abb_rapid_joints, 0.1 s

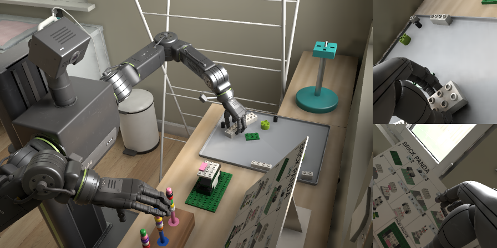R joints 147 78 -111 115 101 -61 17, 470 -280 286, 31 14 -94, 85 40 34, 81, tips 13 -10 103, 18 89 104, 3 90 105, -11 90 102, -24 88 86. L joints 121 84 -123 120 81 -54 20, 463 329 25, -5 2 -100, -94 33 5, 29, tips 13 -16 105, 20 -58 106, 5 -59 106, -8 -34 56, -18 -33 50. Torso joints 506. Base. Camera 771 -652 854, -36 70 -61, 91 40 -8
T_ROB_R: MoveAbsJ [147.3,77.7,-110.9,115.0,101.0,-61.4,16.8], vmax, fine, tool0;
T_ROB_R: g_MoveTo 80.6;
T_ROB_R: Set_thumb [12.5,-10.4,103.3];
T_ROB_R: Set_index [17.7,89.0,104.3];
T_ROB_R: Set_middle [3.3,89.6,105.3];
T_ROB_R: Set_ring [-10.5,89.9,102.2];
T_ROB_R: Set_little [-23.7,87.8,85.8];
T_ROB_L: MoveAbsJ [121.0,83.8,-122.7,119.9,80.8,-54.1,19.6], vmax, fine, tool0;
T_ROB_L: g_MoveTo 29.4;
T_ROB_L: Set_thumb [12.7,-16.4,105.0];
T_ROB_L: Set_index [20.0,-58.2,105.6];
T_ROB_L: Set_middle [5.4,-58.6,105.6];
T_ROB_L: Set_ring [-8.4,-33.9,56.0];
T_ROB_L: Set_little [-18.0,-32.9,50.2];
Set_torso [506.4];
Set_base [0.0,0.0,0.0];

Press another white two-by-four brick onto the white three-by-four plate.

T_ROB_L: MoveAbsJ [122.5,83.9,-120.9,119.7,83.1,-56.9,18.7], vmax, fine, tool0;
T_ROB_L: g_MoveTo 12.1;
T_ROB_L: Set_thumb [14.2,-36.2,99.4];
T_ROB_L: Set_index [19.0,-49.6,103.1];
T_ROB_L: Set_middle [4.9,-50.0,102.1];
T_ROB_L: Set_ring [-8.4,-33.9,53.0];
T_ROB_L: Set_little [-18.0,-32.9,48.7];
Set_base [-0.2,0.1,0.0];
